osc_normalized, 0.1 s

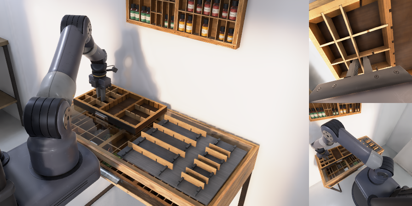R 562 318 22, -1 0 -100, -1 -100 0, 17. Base. Camera -343 -670 780, 70 50 -51, 60 -80 3

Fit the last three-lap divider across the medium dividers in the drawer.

[0.002, 0.005, 0.077, 0.000, 0.000, 0.000, 0.69, 0.000, 0.000, 0.000]
